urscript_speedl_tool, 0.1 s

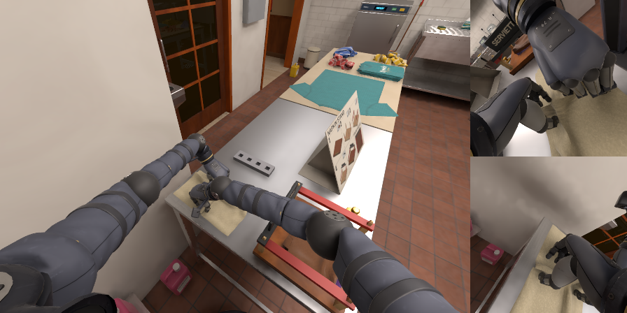R -135 673 396, -1 100 1, -81 -1 59, 21, tips 15 19 124, 15 68 126, 7 43 74, -10 40 66, -22 39 60. L -72 673 482, 2 100 -1, -81 2 58, 22, tips 15 -19 124, 15 -68 126, 6 -43 74, -10 -40 66, -22 -39 59. Base. Head 14 45. Camera 689, 0 71 71, 100 0 0

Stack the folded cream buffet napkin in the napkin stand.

speedl(in_tool([0.000, 0.000, 0.000, 0.00, 0.00, 0.00]), a=5) # right
rq_move(217) # right
set_thumb([0.000, 0.015, 0.000]) # right
set_index([0.000, -0.023, 0.000]) # right
set_middle([0.000, 0.000, 0.000]) # right
set_ring([0.000, 0.000, 0.000]) # right
set_little([0.000, 0.000, 0.000]) # right
speedl(in_tool([0.000, 0.000, 0.000, 0.00, 0.00, 0.00]), a=5) # left
rq_move(214) # left
set_thumb([0.000, -0.011, 0.000]) # left
set_index([0.000, 0.018, 0.000]) # left
set_middle([0.000, 0.000, 0.000]) # left
set_ring([0.000, 0.000, 0.000]) # left
set_little([0.000, 0.000, 0.000]) # left
set_base([0.000, 0.000, 0.00])
set_head([0.00, 0.00])
